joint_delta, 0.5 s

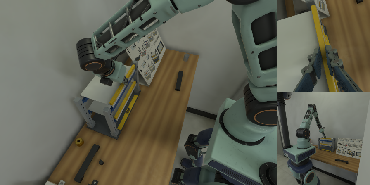R joints -12 28 11 100 -38 66 -56, 515 39 1067, 7 -49 -87, -99 -15 0, 11. Torso joints 418. Base. Camera 216 395 1564, 33 -53 -79, -87 -50 -3

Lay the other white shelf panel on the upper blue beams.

R497500497521488472518489 B500500500
